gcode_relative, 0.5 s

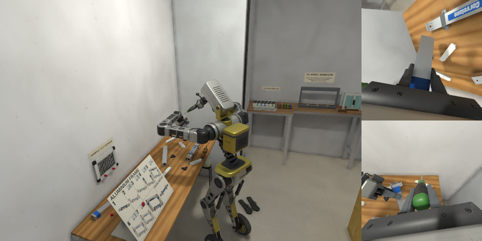R 552 -112 361, 67 47 -57, 64 -75 14, 28. L 524 12 233, 32 -55 -77, 12 83 -55, 39. Base. Camera -946 1119 1061, 74 -54 -39, -61 -79 -6

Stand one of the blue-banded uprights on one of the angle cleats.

T1 G91 G1 X0.0 Y0.0 Z0.0 A0.0 B0.0 C0.0 S0.0
T2 G91 G1 X-19.7 Y-38.0 Z-16.8 A7.7 B-11.5 C-16.2 S28.5
